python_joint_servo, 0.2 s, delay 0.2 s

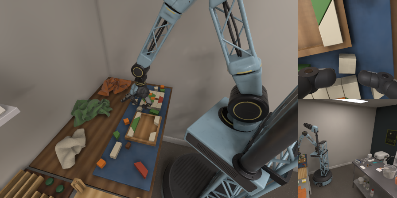R joints -18 28 6 126 -7 23 9, 539 205 58, 4 1 -100, 94 35 4, 30, tips 0 -28 158, 30 120 161, 0 25 161, -30 123 158. Torso joints 514. Camera 16 605 687, 56 -51 -65, -66 -75 3
arm.servo_j([-0.320, 0.495, 0.099, 2.205, -0.127, 0.408, 0.163])
arm.gripper.move(0.030)
arm.move_thumb(0.000, -0.028, 0.158)
arm.move_index(0.030, 0.120, 0.161)
arm.move_middle(0.000, 0.025, 0.161)
arm.move_ring(-0.030, 0.123, 0.158)
torso.move(0.514)

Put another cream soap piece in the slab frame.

arm.servo_j([-0.327, 0.508, 0.094, 2.205, -0.130, 0.396, 0.168])
arm.gripper.move(0.031)
arm.move_index(0.030, 0.125, 0.157)
arm.move_middle(0.000, 0.026, 0.161)
arm.move_ring(-0.030, 0.125, 0.158)
